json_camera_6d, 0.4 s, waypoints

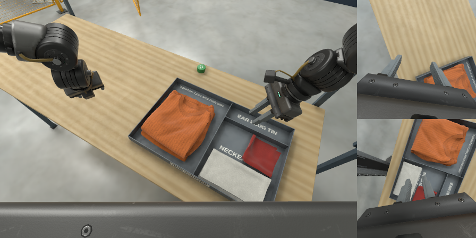R 244 -8 555, -42 48 77, 0 -85 53, 28. L -332 -107 662, -25 5 97, 88 -40 25, 74. Base. Head 0 58. Camera 820, 0 -53 -85
{"right": {"position": [0.244, -0.008, 0.555], "rotation": [-0.905, -0.222, -0.362, -0.003, -0.849, 0.528], "gripper": 0.028}, "left": {"position": [-0.332, -0.107, 0.662], "rotation": [-0.400, -0.915, -0.050, 0.883, -0.399, 0.247], "gripper": 0.074}, "base": [0.000, 0.000, 0.000], "head": [-0.002, 1.012]}

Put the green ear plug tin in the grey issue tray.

{"right": {"position": [0.246, -0.007, 0.554], "rotation": [-0.905, -0.228, -0.359, 0.005, -0.850, 0.527], "gripper": 0.028}, "left": {"position": [-0.330, -0.107, 0.661], "rotation": [-0.388, -0.920, -0.051, 0.887, -0.388, 0.250], "gripper": 0.074}, "base": [0.029, -0.003, -0.213], "head": [-0.002, 1.012]}
